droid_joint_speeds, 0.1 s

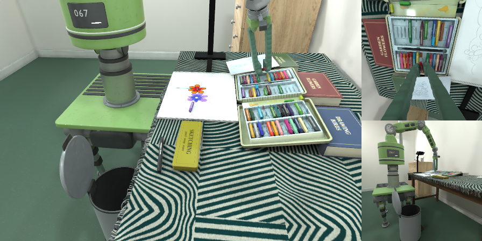R joints -74 69 82 -140 -24 27, 173 679 777, -20 24 -95, 17 -95 -28, 10. Torso joints 98. Camera 1132 487 1189, -80 -12 -59, -13 99 -3

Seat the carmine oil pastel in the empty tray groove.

[0.00, 0.11, -0.07, 0.06, 0.03, -0.06, 0.96, 0.000]
